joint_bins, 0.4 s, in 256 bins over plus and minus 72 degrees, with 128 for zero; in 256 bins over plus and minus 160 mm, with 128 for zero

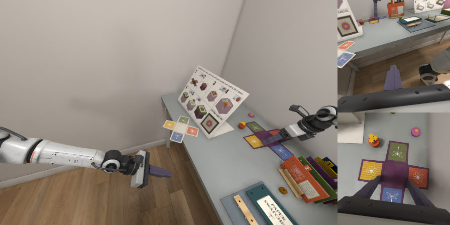R joints 83 56 -104 51 -72 58 -30, 589 -506 796, 26 10 -96, 36 -93 0, 97. L joints 70 52 -117 115 -98 7 -27, 357 39 757, 15 -77 -62, -98 -19 0, 0. Torso joints 337. Base. Camera 153 11 1314, 75 10 -65, 13 -99 0

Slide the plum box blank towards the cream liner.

138 134 115 158 110 119 182 193 126 129 130 128 128 129 127 0 128 128 128 128
